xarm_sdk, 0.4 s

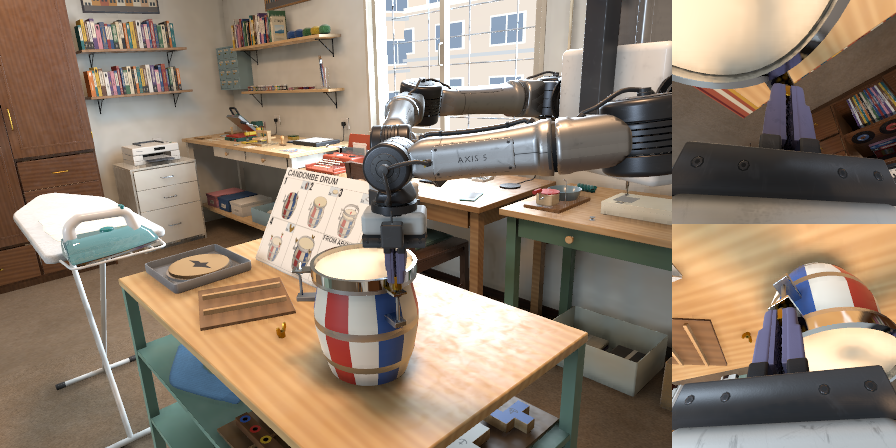R 584 51 229, 0 0 -100, -29 96 1, 3. L 651 244 229, -1 -1 -100, -90 43 0, 3. Base. Camera 894 944 536, -20 -94 -29, -97 23 -7
right.set_servo_cartesian([583.9, 51.4, 228.8, 179.7, -0.2, -163.1])
right.set_gripper_position(28)
left.set_servo_cartesian([650.5, 244.1, 228.8, 179.7, -0.5, -115.6])
left.set_gripper_position(28)
base.move(0.0, 0.0, 0.0)

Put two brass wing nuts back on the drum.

right.set_servo_cartesian([583.9, 51.4, 228.8, 179.8, -0.2, -215.4])
right.set_gripper_position(0)
left.set_servo_cartesian([650.0, 245.6, 227.7, 179.8, -0.5, -169.0])
left.set_gripper_position(0)
base.move(0.0, -0.1, 0.0)
